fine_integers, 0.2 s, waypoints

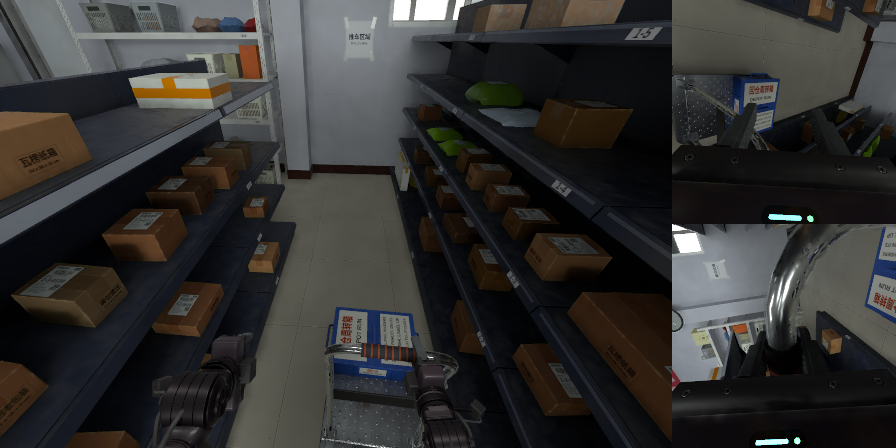R 512 -196 796, 98 0 -20, -20 2 -98, 32. L 453 191 873, 71 0 -70, 70 0 71, 60. Base. Head 0 34. Camera 139 0 1424, 82 0 -57, 0 -100 0
51226,-19578,79593,-13384,13685,-10955,3168,45278,19083,87284,17564,17562,7330,5962,0,0,0,-11,6019

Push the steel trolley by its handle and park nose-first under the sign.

51360,-19703,79619,-13341,13596,-10923,0,45292,19095,87271,17569,17564,7331,5962,10908,-1105,-20,-11,6040
